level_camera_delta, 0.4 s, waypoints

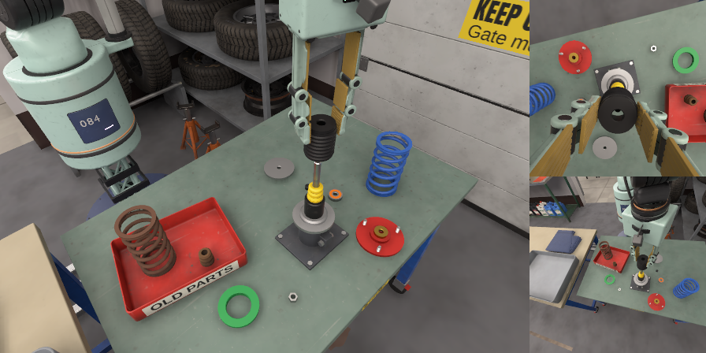R 77 319 438, -1 100 0, -94 0 -33, 52. Camera 665, -4 71 70, 100 6 0

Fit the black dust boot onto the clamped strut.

R500598500499500499495
